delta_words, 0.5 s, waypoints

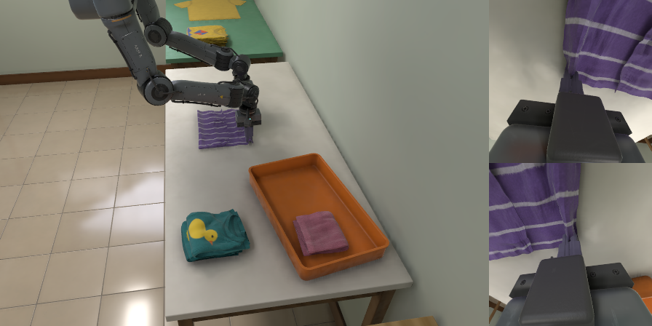R 21 912 1284, 4 100 0, 99 -4 16, 3. L -2 913 1519, 4 100 1, -99 4 -16, 3. Base. Camera 933, 0 63 78, 100 0 0

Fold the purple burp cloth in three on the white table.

R left 4 up 19 tipaway 1 tipright 5 open 2 L left 5 up 19 near 1 tipaway 1 tipright 4 open 3 B500500500
